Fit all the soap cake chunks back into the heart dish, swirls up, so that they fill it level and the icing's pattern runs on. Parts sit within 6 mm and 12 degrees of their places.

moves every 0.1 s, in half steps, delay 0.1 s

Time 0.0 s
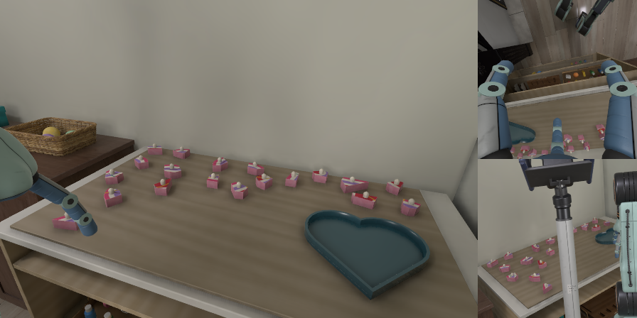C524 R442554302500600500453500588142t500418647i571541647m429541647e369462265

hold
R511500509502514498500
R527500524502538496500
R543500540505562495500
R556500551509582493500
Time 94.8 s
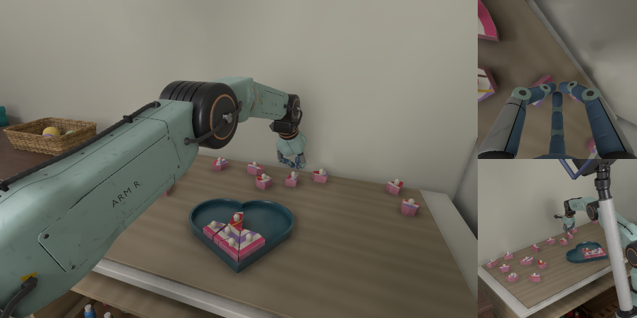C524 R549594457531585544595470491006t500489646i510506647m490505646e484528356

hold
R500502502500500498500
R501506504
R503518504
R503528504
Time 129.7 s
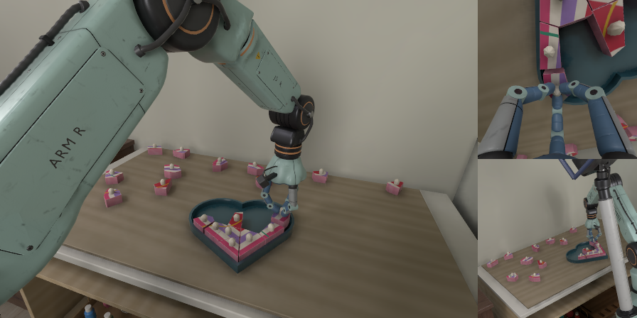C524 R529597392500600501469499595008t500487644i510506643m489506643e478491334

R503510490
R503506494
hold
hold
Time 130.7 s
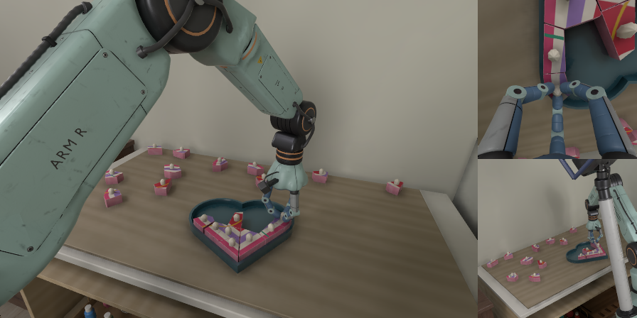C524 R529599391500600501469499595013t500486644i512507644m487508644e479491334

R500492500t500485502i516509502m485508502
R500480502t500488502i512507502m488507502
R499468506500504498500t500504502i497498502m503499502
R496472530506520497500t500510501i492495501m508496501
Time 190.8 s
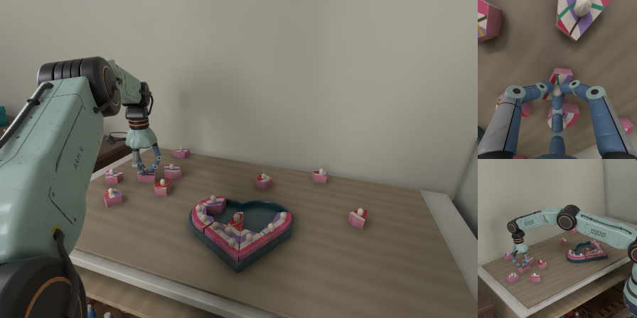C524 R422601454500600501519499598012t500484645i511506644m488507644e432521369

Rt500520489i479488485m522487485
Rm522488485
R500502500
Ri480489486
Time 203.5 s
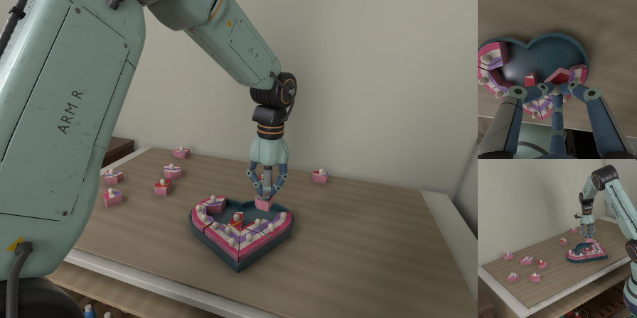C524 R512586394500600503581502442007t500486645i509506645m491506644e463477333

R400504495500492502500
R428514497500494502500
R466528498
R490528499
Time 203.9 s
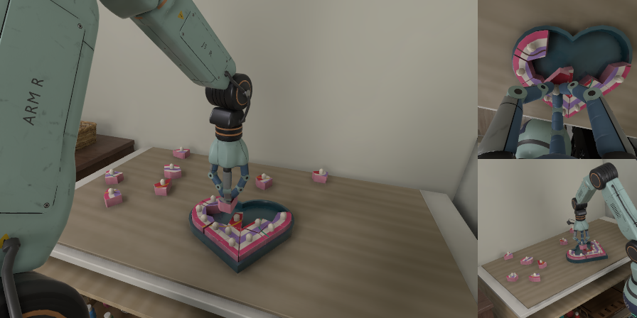C524 R493587393500600503584502446007t500486645i509506645m491505644e455475331

R500516502
R500506500
hold
hold
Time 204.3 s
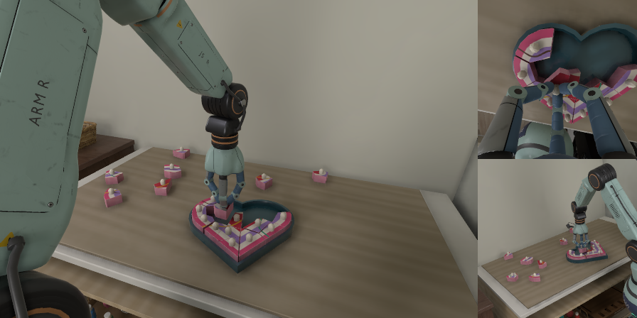C524 R492591393499600503584502447007t500486645i509506645m491505644e455476332

hold
R500504498500498498500
R500508496500496498500
R500510498
R500514500
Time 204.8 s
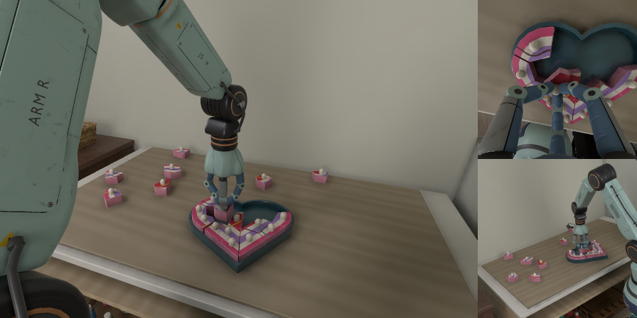C524 R492592392500600503585502448007t500486645i509506645m491505644e455476333

R500520500
R500524498
R501522494
R499516490
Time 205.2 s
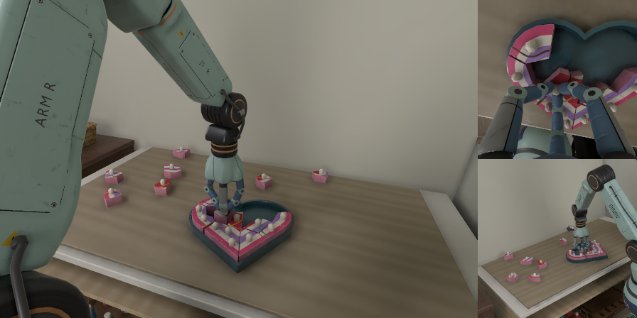C524 R492596392500600503585502448007t500486645i509506645m491505644e456477335

R499510490
R499506492
R500504498
hold
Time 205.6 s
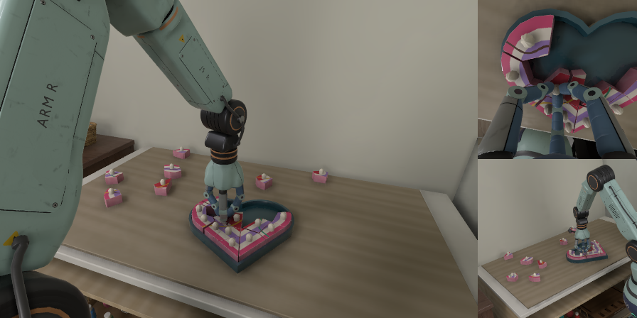C524 R492599390500600503585502448007t500486645i509506645m491505644e456477335

hold
R500502498t500515492i482487487m518489488
Rt500505497i494495496m506496496
R500500500t500499500i501500500m499501500
R500498500t500497500i503502500m497502500
R500498500t500496500i504502500m496502500
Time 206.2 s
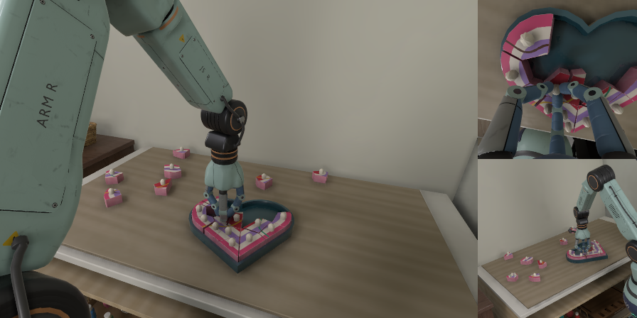C524 R492599390500600503585502448010t500484645i510506645m490506645e457477335

R500494500t500483501i517509501m483509501
R500480500t500485501m485509501
R496468503500498500500t500502501i502501501m498501501
R473472525500490500500
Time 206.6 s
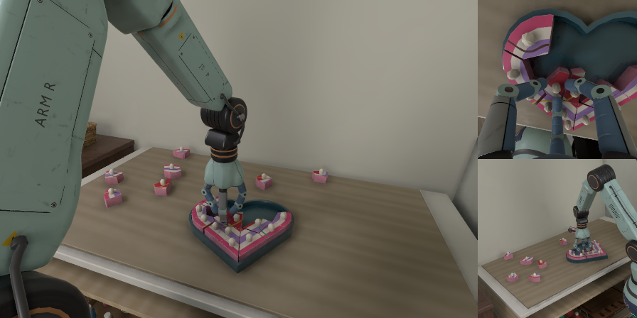C524 R492596390500600503585502448041t500469646i524514646m476514646e455476333

R450484548498482500500i494496500
R429492566498476500500
R416496578500472500500
R411500582500470500500
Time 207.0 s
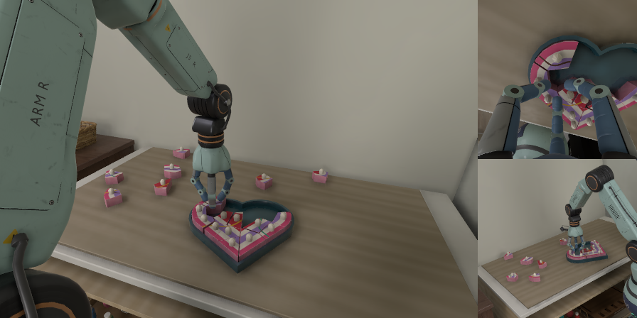C524 R482592400500600502591501459025t500480647i518511646m482510646e452477335

R409500583500468500500m500500501
R411500582500468500500
R409500583500468500500
R411502582500470500500
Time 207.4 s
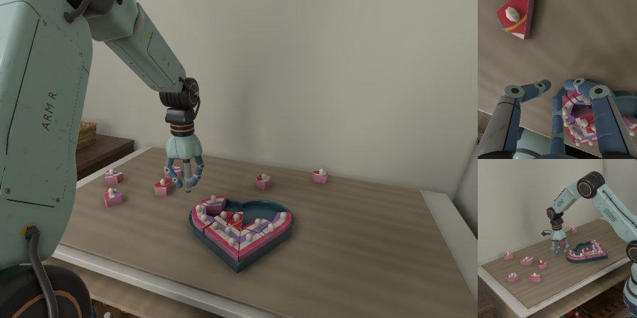C524 R460592419501600501599500484025t500480647i518510646m482510647e443486346

R416506576500472500500
R436512559500478502500
R457514541500484502500
R477512523
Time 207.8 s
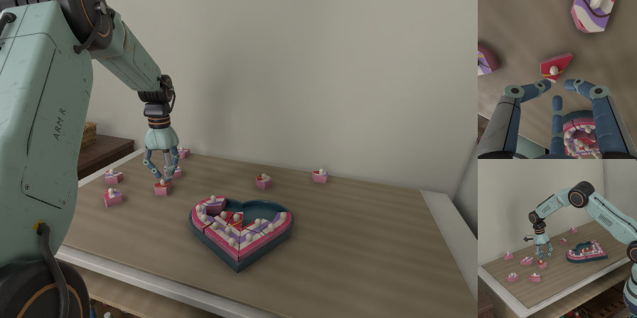C524 R443594434501600500600499503025t500480647i518510646m483510647e439496355

R491506509502496500500
R498500504
hold
hold
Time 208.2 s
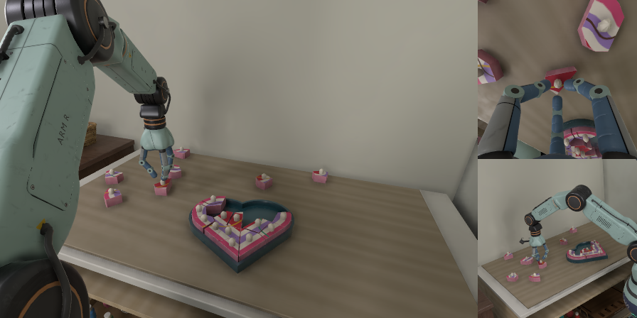C524 R441595436501600501600499506025t500480647i518510646m483510647e438497356

hold
R502516498
R502530498m501499500
R500532498500500502500t500504498i495497498m506497497
R500522500t500502500i498499500m501499500
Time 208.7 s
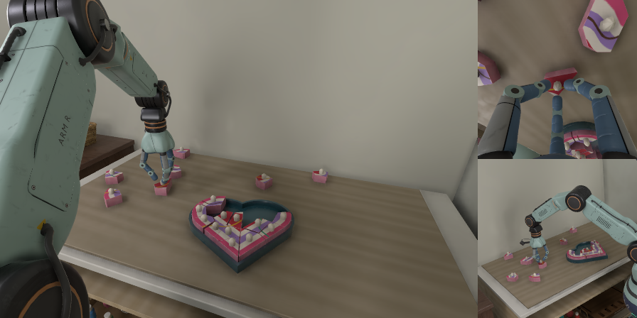C524 R441598436500600501600499506025t500480647i518510646m483510647e438498356

R500512500t500504498i495497498m506497497
Rt500508497i491495495m510494495
Rt500510495i488493493m513492493
Rt500514493i482490489m519489488
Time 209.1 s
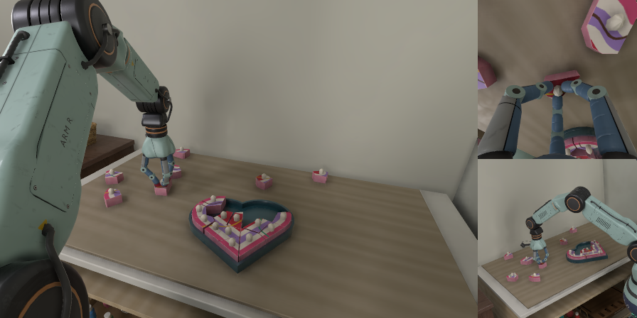C524 R441601436500600501600500506011t500486644i512506644m489506644e438499357

Rt500514492i480490487m520489486
Ri480490487m520489486
Rt500514492
Ri480490486m521489485
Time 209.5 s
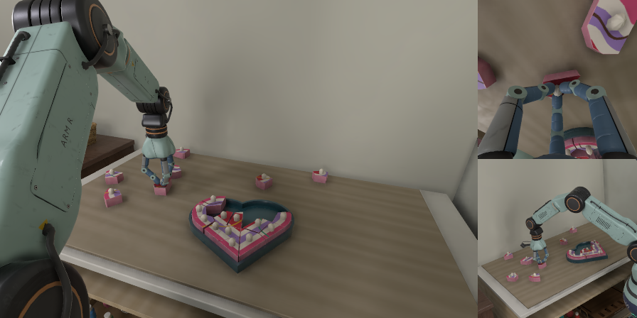C524 R441601436500600501600500506008t500488643i512506643m490505644e438499357

Rt500515492i479490486
R502496498i478489485m522488484
R506480497500494500500t500516491
R513464492500482500500
R529464479500460500500
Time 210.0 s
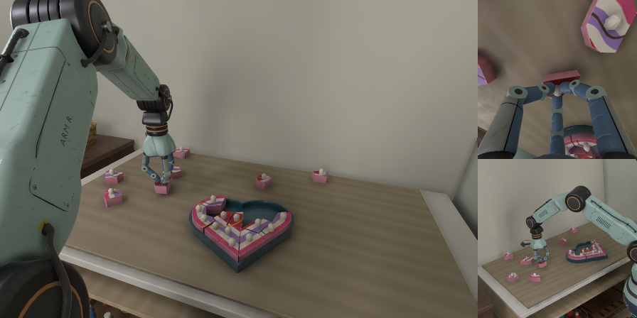C524 R442598435500600501600500510008t500488643i511506643m490506644e439498357

R546472470500440500500
R553478464500430500500
R555480463498426498500
R555480463498426498500
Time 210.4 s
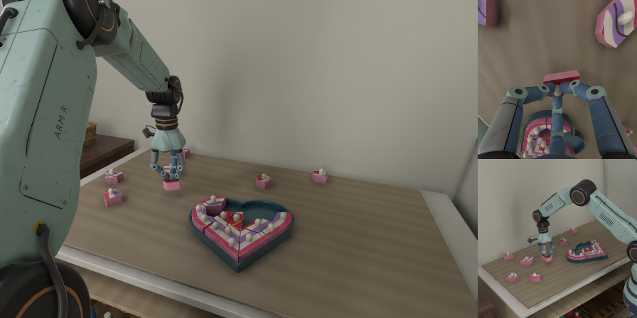C524 R452592429499600501585500552008t500488643i511506643m490506644e442491351

R555480463498426500500
R555480465500426500500
R555480465500426500500
R553482462498428498500
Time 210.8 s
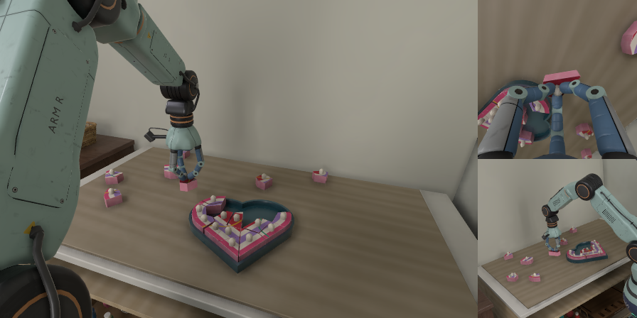C524 R464588421500600501543499590008t500488643i511506643m490506644e446485345

R553488462498428498500
R553494464498426500500
R555496465498426500500
R555498463500426500500t500515491i478489485m523489483
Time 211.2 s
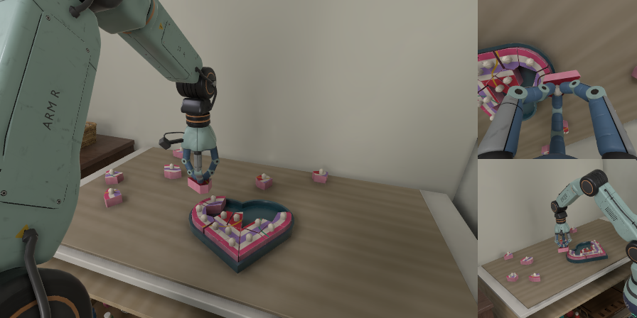C524 R478586412500600501482499598008t500488643i511506643m490506644e451481340

R555500463500426500500
R555500463498426498500
R555500463498424498500
R553500464500426500500
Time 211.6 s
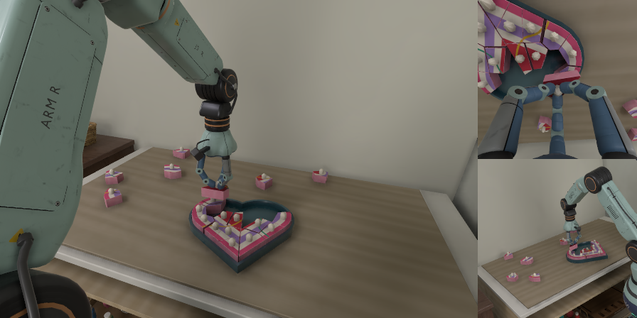C524 R489586405500600500438500578008t500488643i511506643m490506644e454479337

R553500462500426500500
R555500465500426498500
R553500464500428498500
R549506466498434500500
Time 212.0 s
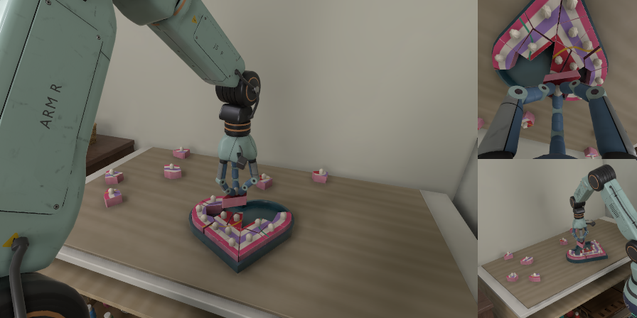C524 R502586396500600501404500527008t500488643i511506643m490506644e460477334

R542512471498442500500
R526524483500464498500
R509530493500486498500
R500524498
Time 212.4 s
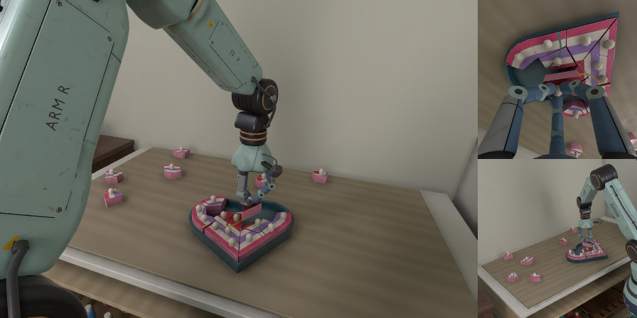C524 R508590392500600501400500499008t500488643i511506643m490506644e463478335

R500512500
R500502500500500500500
R500500500
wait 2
R502500502504496502500
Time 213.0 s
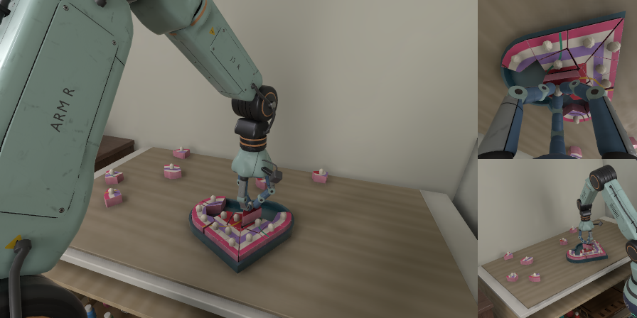C524 R508592392500600500400500498008t500488643i511506643m490506644e464479336

R501500504505490507500
R502504502
R500506502
R500508502
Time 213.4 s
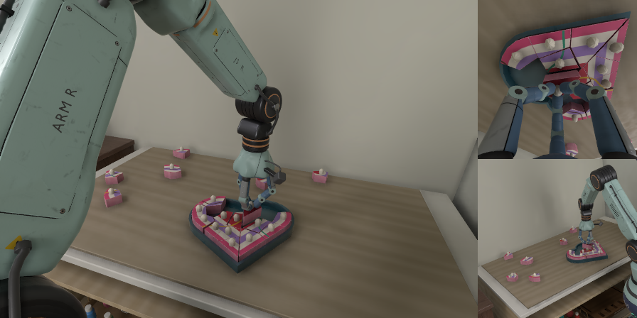C524 R509593392497600502400497494008t500488643i511506643m490506644e465479336

R500508500
R500506500
hold
hold
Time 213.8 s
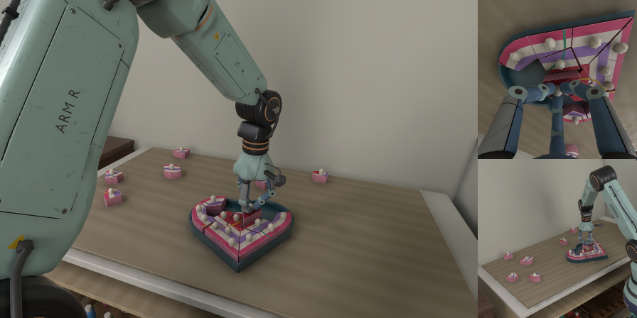C524 R509594392497600502400497494008t500488643i511506643m490506644e465480337

R500500500
Ri477490485
hold
hold
R500510500
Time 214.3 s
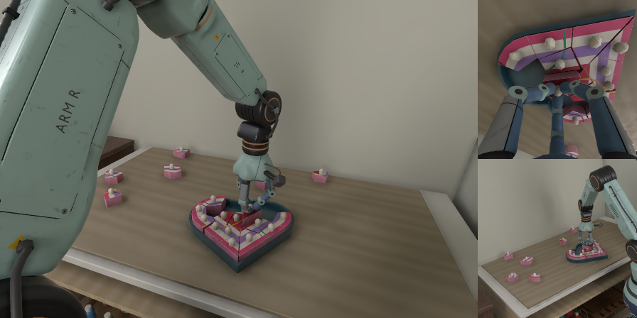C524 R509594392497600502400497494008t500488643i511506643m490506644e465480337

R500520498500498500500
R497522494
R495518491
R495512491
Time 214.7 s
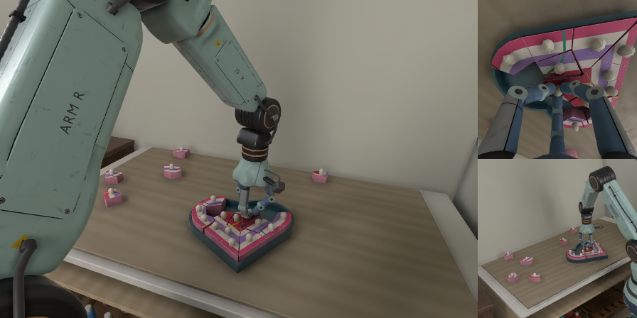C524 R508598391497600502400497493008t500488643i511507643m490506644e466481338

R497506494
Ri478489485m524489483
R500504498
hold
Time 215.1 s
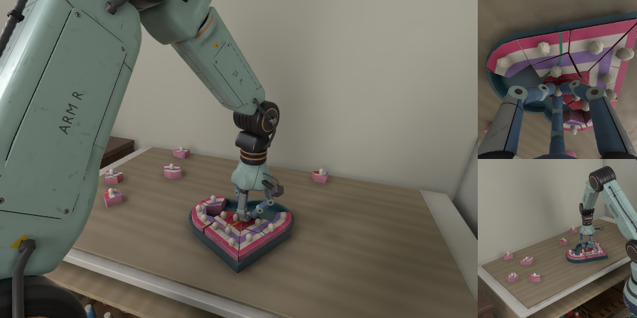C524 R508599391497600503400498493008t500488643i511507643m490506644e466481338

hold
R500502500t500507496i488494493m513494492
Rt500500501i499500500m501500500
R500500500t500498500i502501500m498501500
R500498498t500496500i503502500m497502500
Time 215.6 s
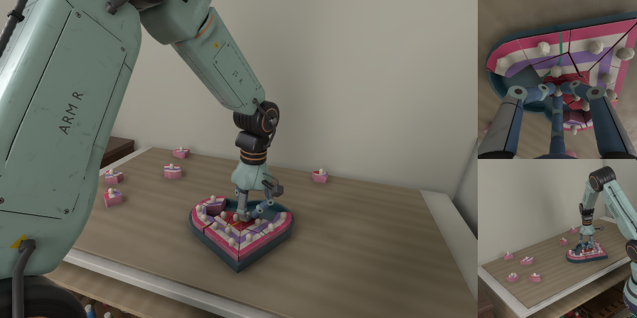C524 R508599391497600502400498493011t500487644i512508644m488507645e466481338

R500498498t500488501i510505501m490506501
R500494500t500483502i515508502m485509501
R500480500t500487502i512506502m488507501
R502468502500504500500t500504502i497498502m504497502
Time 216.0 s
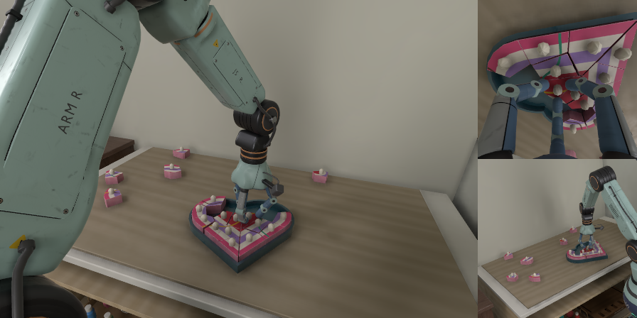C524 R508598390497600502400497493037t500473645i523513645m477513645e466480337

R514472516502520496500i492495501m508495501
R528482532505540495500t500511501i490495501m509494501
R541490543509556495500t500512500i489494500m511494500
R546496548511566493500t500504499i495497498m505497498
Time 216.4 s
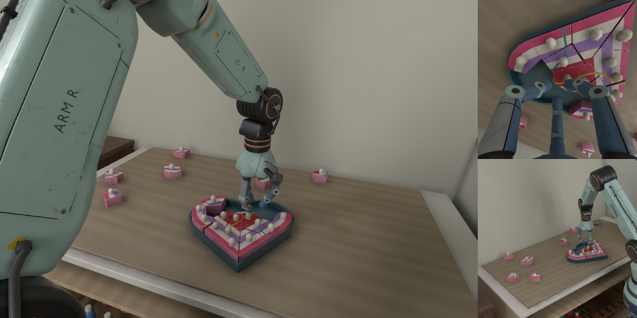C524 R513592396501600506402500520019t500484647i516509647m485509647e466480337

R550498553515572494500t500511495i485491492m515491492
R550500555517570494500t500504499i495497498m505497498
R550500553517570496500t500511496i488493494m512493494
R548502552519570496500t500515492i482490488m518490488
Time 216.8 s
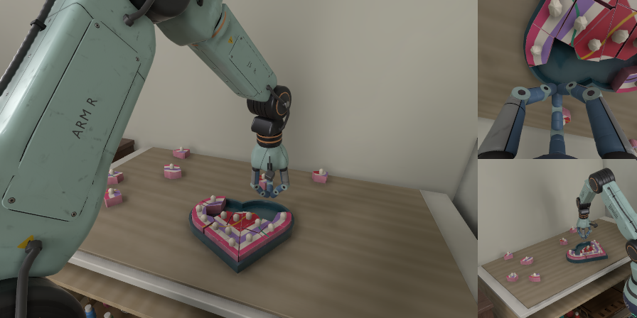C524 R524592408510598514426498567000t500491645i507504644m494503644e471485342

R550502553521572497500t500501500i499500500m501500500
R548500552523570497500t500499501i501501501m499501501
R548500552523568497500t500497501i503502502m497502502
R548500552522566499500t500501500i499500500m501500500
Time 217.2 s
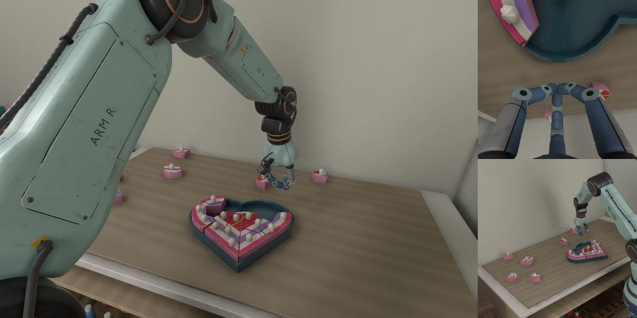C524 R535592420521595521470486594002t500491646i508504645m493504645e475491347

R550502555526568499500t500498501i502501502m498501502
R550502555528568502500m498501502
R548500552530566504500
R548500552534566504500
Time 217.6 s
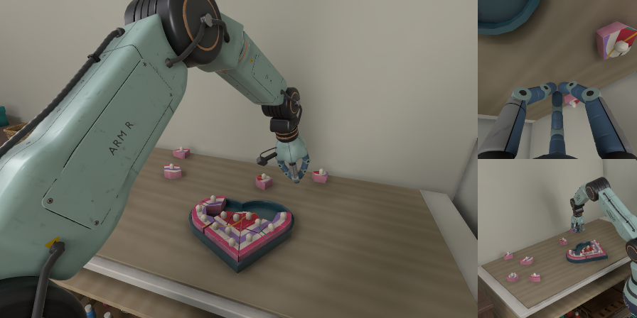C524 R545592431530592525514470594005t500489646i509505646m491505646e478497351

R548500552535564506500
R550500553535562508500
R552502551539562511500
R550502551541560511500
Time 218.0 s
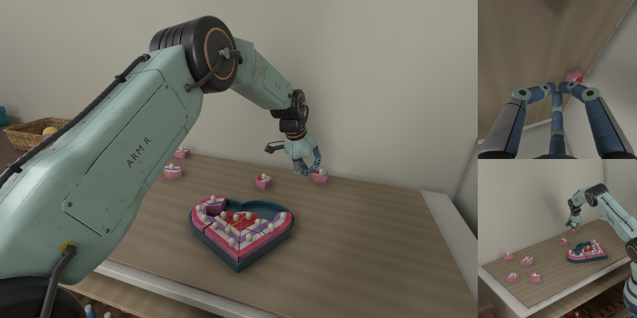C524 R556592443538587532557451566006t500489646i509505647m491505647e483507356

R548500550543558513500
R548502552546556516500
R548504552546554518500
R548504548544550518500
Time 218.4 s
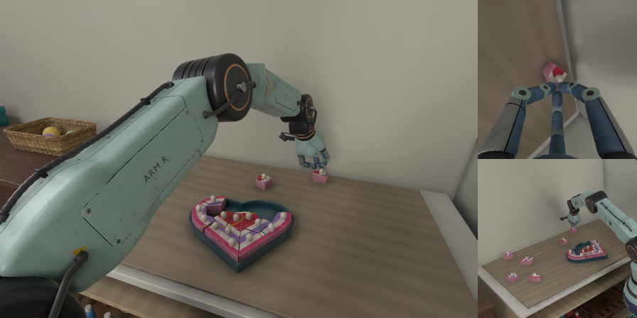C524 R566592455544580541583446517006t500489646i509505647m491505647e490518360

R537506539536538515500
R525508527527526509500
R516506516518514504500
R507502507510506501500
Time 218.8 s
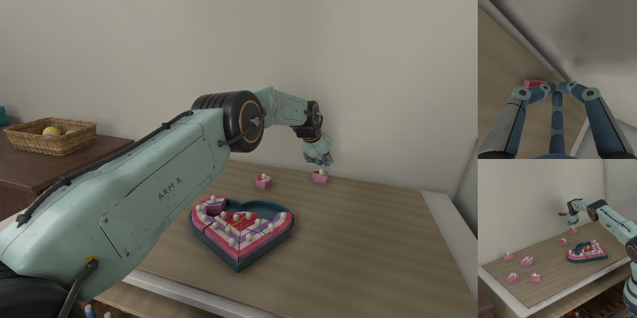C524 R573594462547575547588456483006t500489646i509505647m491505647e495532362

hold
R502500500500500500500
hold
R500500500
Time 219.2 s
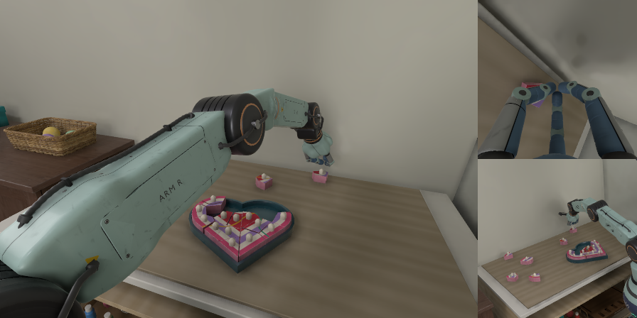C524 R574594463547574548588457480006t500489646i509505647m491505647e496533362

hold
hold
R500502500498502500500
R500506500496502500500
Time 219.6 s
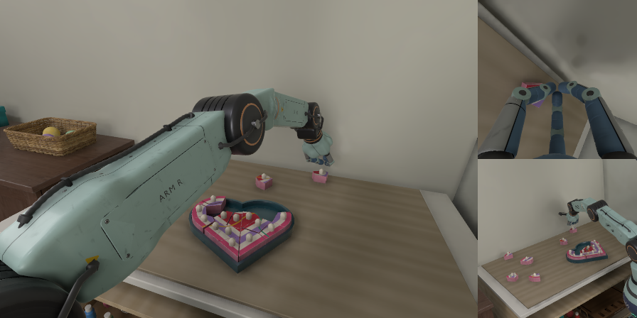C524 R574594463548574547588456480006t500489646i509505647m491505647e496534362

R500518502
R501528504502500500500
R502528502
R500518500
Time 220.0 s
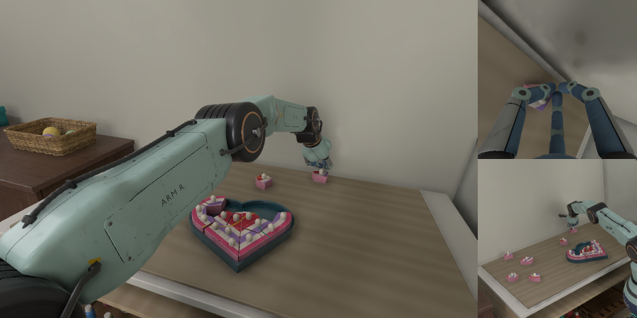C524 R574598463548574547588456480006t500489646i509505647m491505647e496537363

R491508489494500503500
R483502476487500506500
R471498460478502513500
R464498449471504521500
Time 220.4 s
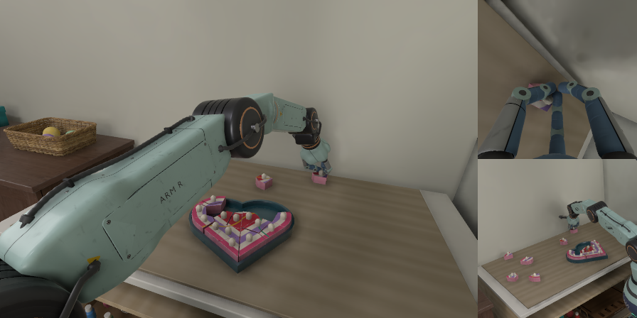C524 R571600458544581540590459484006t500489646i509505647m490505647e495533362

R461498441472502531500
R460500436475500537500
R460500434479498538500
R458502436479498536500
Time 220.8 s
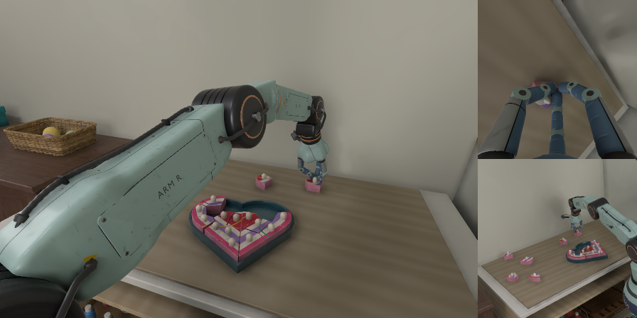C524 R563600446526593525596476489006t500489647i509505647m491505647e496530361

R459502438476500531500
R463502445473500525500m499500500
R468502454477500519500
R476500467484500512500t500494500i505503500m493503500
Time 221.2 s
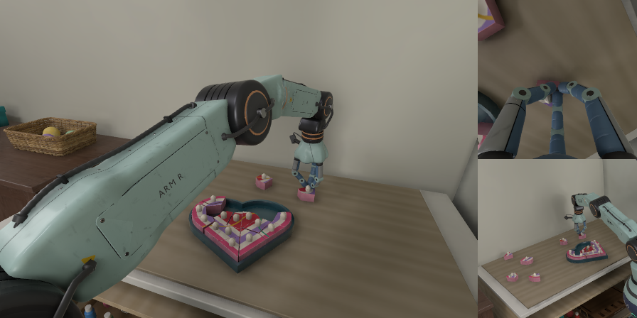C524 R553600432505600507600495492005t500489647i509505647m491505646e498527359

R488486482491500507500t500491500i508505500m488506500
R497472496496500503500m491505500
R495474491496502503500i505503500m496503500
R488484484494502503500
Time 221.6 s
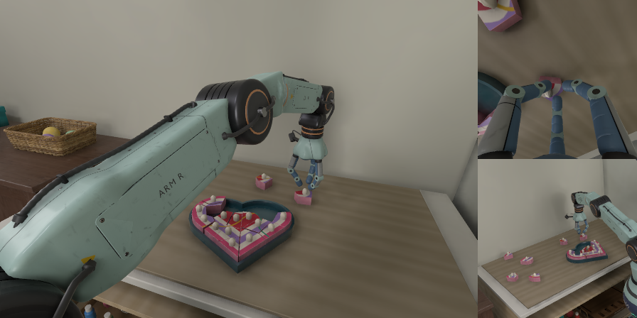C524 R552596429502600503600498492023t500480647i516509646m482510646e498527358

R490492487
R495496493498500502500
hold
hold
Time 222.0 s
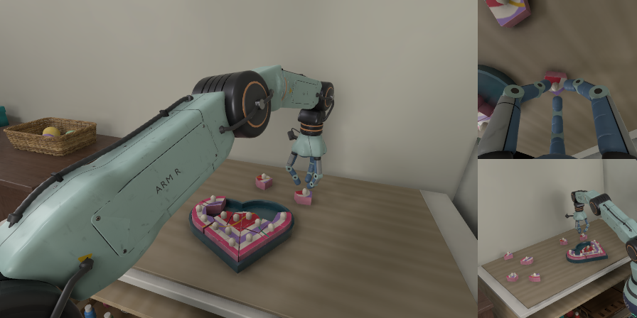C524 R550595427501600500600499491025t500480647i518510646m482511646e497524358

hold
R499500490
R500500482500500502500
R500500484
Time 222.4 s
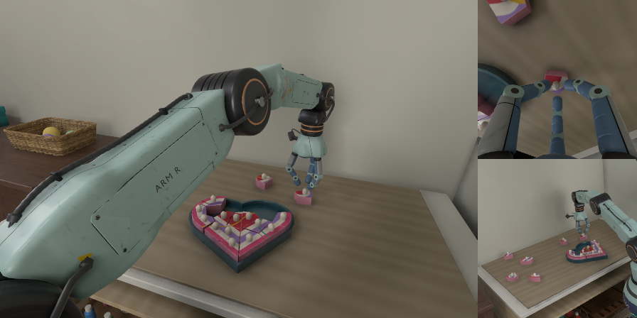C524 R550595425500600500600500491025t500480647i518510646m482511646e497522357

hold
R500500498500498500500
hold
R500500500
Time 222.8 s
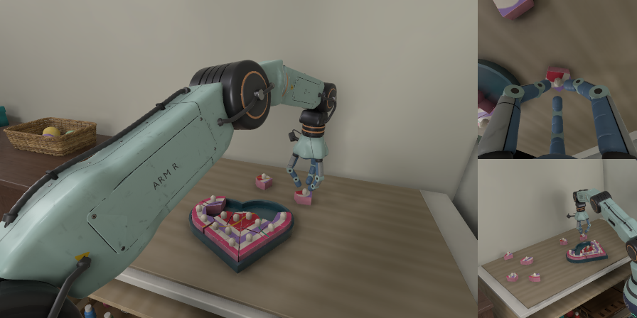C524 R550595424500600500600500492025t500480647i518510646m482511646e497521357

hold
hold
R500516502
R500532502500500498500
R500534502t500505498i494497498m505497498
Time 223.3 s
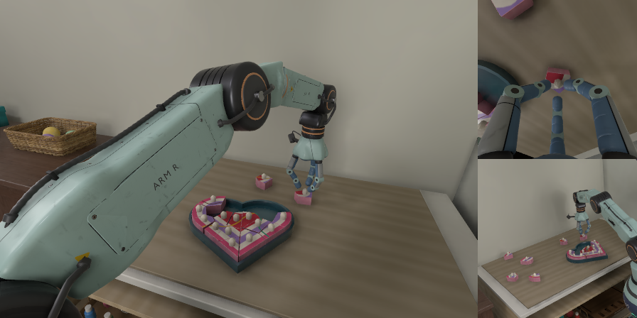C524 R550597424500600500600500492025t500480647i518510646m482511646e497521357

R500522500t500502500i498499500m502499500
R500512500t500506498i493496497m507496497
Rt500510496i488493494m512493494
Rt500513494i483490490m517490490
